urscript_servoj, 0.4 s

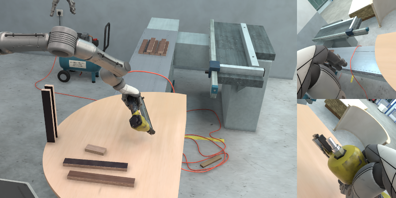R joints 89 80 -122 82 -107 27 -118, 646 -536 1047, 0 -1 -100, 92 -38 0, 0, tips 18 47 129, 26 56 133, 5 52 130, -11 64 129. L joints 107 41 -59 98 -102 101 -102, 545 -28 1415, 0 0 -100, -100 0 0, 104, tips 9 10 133, 25 -112 135, 6 -113 135, -11 -113 131. Torso joints 886. Camera -252 -1803 1986, 54 68 -49, 80 -60 4
servoj([1.5595, 1.4006, -2.1308, 1.4362, -1.8645, 0.4632, -2.0575]) # right
rq_move(255) # right
set_thumb([0.018, 0.047, 0.129]) # right
set_index([0.026, 0.056, 0.133]) # right
set_middle([0.005, 0.052, 0.130]) # right
set_ring([-0.011, 0.064, 0.129]) # right
servoj([1.8689, 0.7102, -1.0328, 1.7073, -1.7838, 1.7587, -1.7877]) # left
rq_move(0) # left
set_thumb([0.009, 0.010, 0.133]) # left
set_index([0.025, -0.112, 0.135]) # left
set_middle([0.006, -0.113, 0.135]) # left
set_ring([-0.011, -0.113, 0.131]) # left
set_torso([0.886])

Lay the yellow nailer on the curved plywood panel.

servoj([1.4214, 1.4323, -2.0966, 1.2306, -1.5220, 0.3336, -2.4970]) # right
set_thumb([0.011, 0.070, 0.119]) # right
set_index([0.022, 0.044, 0.128]) # right
set_middle([0.005, 0.049, 0.128]) # right
set_ring([-0.011, 0.055, 0.125]) # right
servoj([1.8677, 0.7136, -1.0317, 1.7118, -1.7826, 1.7590, -1.7865]) # left
